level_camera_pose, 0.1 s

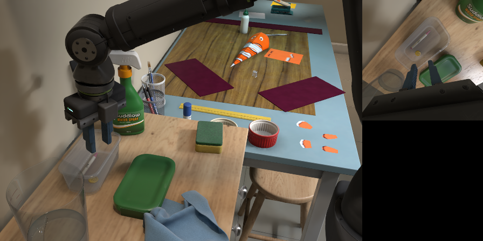R -159 459 605, -6 100 5, 66 0 76, 30. Camera 676, 1 55 83, 100 -2 0
R460615401494600505566500576030

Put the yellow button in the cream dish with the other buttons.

R456617400499600501564500577030
